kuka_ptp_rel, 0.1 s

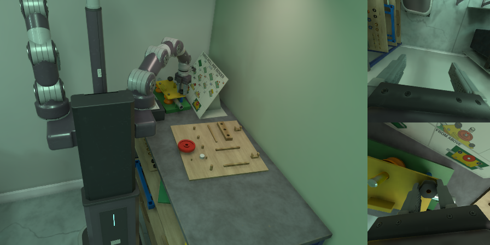R joints 41 66 13 51 0 49 -166, 469 -540 105, 0 -1 -100, -81 -58 0, 36. L joints 4 6 8 113 0 53 -4, 387 208 366, 0 0 -100, 0 100 0, 94. Torso joints 899. Base. Camera -1131 79 1082, 76 -31 -58, -32 -94 8

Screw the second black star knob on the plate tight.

R: PTP_REL {A1 -0.02, A2 0.12, A3 -0.06, A4 -0.18, A5 -0.06, A6 0.23, A7 11.75}
R: GRIP(1.4)
